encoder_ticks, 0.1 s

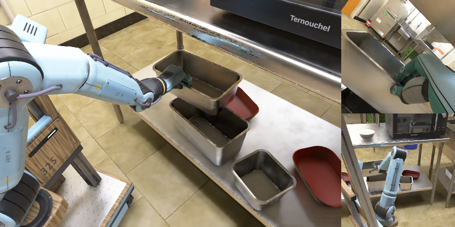R joints -16 25 52 129 -7 -33 -21, 553 497 301, 18 52 -83, 12 83 55, 0, tips 16 42 124, 21 55 126, 3 53 125, -12 52 122, -26 51 109. Torso joints 146. Camera 871 -132 866, -36 61 -71, 90 42 -10
1869,2331,2640,3512,1964,1678,1807,0,16,42,124,21,55,126,3,53,125,-12,52,122,-26,51,109,146

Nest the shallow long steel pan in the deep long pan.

1880,2342,2594,3543,1981,1617,1785,0,18,77,105,18,27,111,4,46,121,-11,46,119,-26,51,109,146
